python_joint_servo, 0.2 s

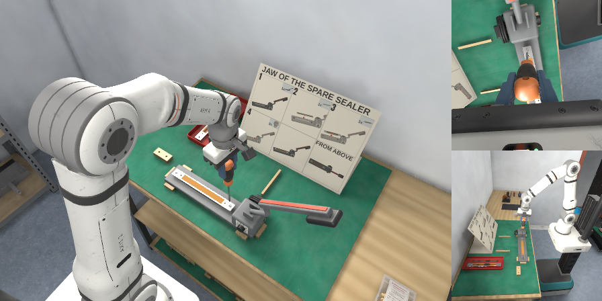R joints -3 9 124 -3 47 -74, 457 13 243, 0 -4 -100, -98 19 -1, 31. Torso joints 532. Base. Camera 31 -288 978, 51 36 -78, 55 -84 -3
arm.servo_j([-0.052, 0.161, 2.163, -0.049, 0.818, -1.298])
arm.gripper.move(0.031)
torso.move(0.532)
base.move(0.000, 0.000, 0.000)

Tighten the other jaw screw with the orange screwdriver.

arm.servo_j([-0.050, 0.186, 2.188, -0.051, 0.766, -1.339])
arm.gripper.move(0.022)
